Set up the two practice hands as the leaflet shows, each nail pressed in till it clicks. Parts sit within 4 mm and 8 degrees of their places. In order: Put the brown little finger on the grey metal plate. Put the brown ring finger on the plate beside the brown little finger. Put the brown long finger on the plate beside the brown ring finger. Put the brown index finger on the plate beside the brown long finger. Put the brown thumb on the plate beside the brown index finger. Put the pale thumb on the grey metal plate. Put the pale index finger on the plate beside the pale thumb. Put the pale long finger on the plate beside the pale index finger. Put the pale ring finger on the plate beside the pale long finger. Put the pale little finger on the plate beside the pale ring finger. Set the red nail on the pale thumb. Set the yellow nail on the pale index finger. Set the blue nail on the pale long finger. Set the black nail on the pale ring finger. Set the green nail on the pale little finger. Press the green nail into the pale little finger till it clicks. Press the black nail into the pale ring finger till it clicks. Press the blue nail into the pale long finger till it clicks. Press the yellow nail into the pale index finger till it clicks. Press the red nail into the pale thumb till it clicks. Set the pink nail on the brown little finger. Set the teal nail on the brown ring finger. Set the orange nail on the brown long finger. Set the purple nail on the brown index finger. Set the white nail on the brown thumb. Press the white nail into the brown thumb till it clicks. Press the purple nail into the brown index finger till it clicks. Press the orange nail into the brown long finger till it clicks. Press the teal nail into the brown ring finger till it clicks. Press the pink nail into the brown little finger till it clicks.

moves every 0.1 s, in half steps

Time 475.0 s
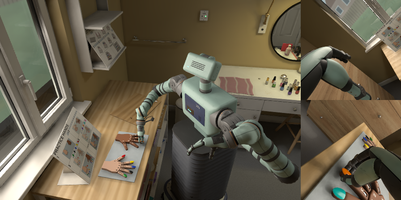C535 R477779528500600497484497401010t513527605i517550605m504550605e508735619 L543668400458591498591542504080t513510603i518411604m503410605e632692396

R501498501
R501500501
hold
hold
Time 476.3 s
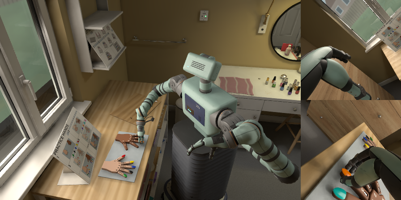C535 R477779528500600497484497401018t512523605i518554606m504555606e508735619 L543668400458591498591542504080t513510603i518411604m503410605e632692396

Ri500502500m500501500
hold
hold
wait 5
R501484501
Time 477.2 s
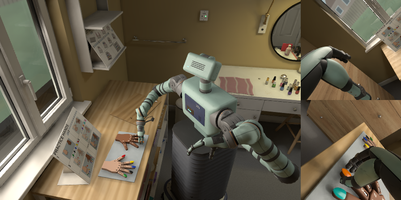C535 R477779528500600497484497401020t512523605i518556606m504556606e508735619 L543668400458591498591542504080t513510603i518411604m503410605e632692396

R500470503
R502458513500502500500
R505450528500506500500
R505456555500508500500e524456548
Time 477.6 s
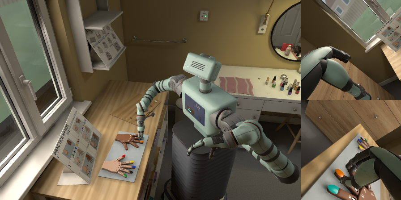C535 R477769532499600497481497402020t512523605i518556606m504556606e507729623 L543669400458591498591542504080t513510603i518411604m503410605e632692396

R506468580499510501500
R512478596500512500500
R512484601500512500500e573430562
R509490601500512500500e583440552
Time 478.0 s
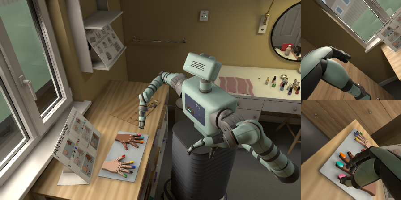C535 R479765553499600496472496404020t512523605i518556606m504556606e520715637 L543668400458591498591542504080t513510603i518411604m503410605e632692396

R509494601500512500500e587448540
R511498603500514500500e590454529
R509500604503514500500e592468520
R509502604503512500500
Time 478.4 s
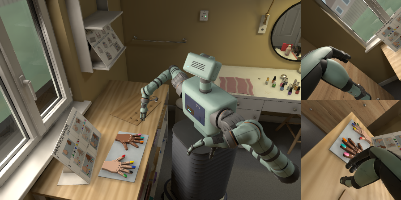C535 R481765575499600496463496407020t512523605i518556606m504556606e540705644 L543668400458591498591542504080t513510603i518411604m503410605e632692396

R509504604501512501500
R509506604501514501500
R509510604501514499500
R509512601501512499500
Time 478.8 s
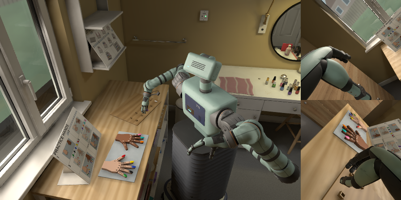C535 R483766598498600496454496411020t512523605i518556606m504556606e556703644 L543668400458591498591542504080t513510603i518411604m503410605e632692396

R507510597501512501500e549516487
R508510585501512501500e537532482
R507510568501508499500e526520488
R506508551501506499500e512506495
